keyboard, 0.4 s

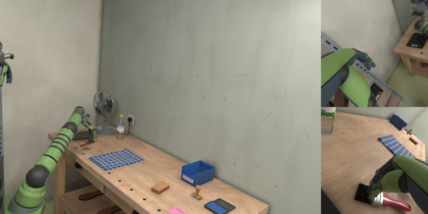R -501 790 2096, 1 100 -1, 89 -1 -45, 0, tips 14 37 146, 23 45 143, 6 46 143. L -936 308 1658, 0 100 0, 19 0 -98, 118, tips 15 27 141, 23 -110 144, 6 -110 144. Camera 816, 2 21 98, 100 -10 0

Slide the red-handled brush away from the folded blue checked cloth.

R> d4 r32 s4 q6 z47 thumb -2 -48 4 index 3 43 7 middle 1 40 4
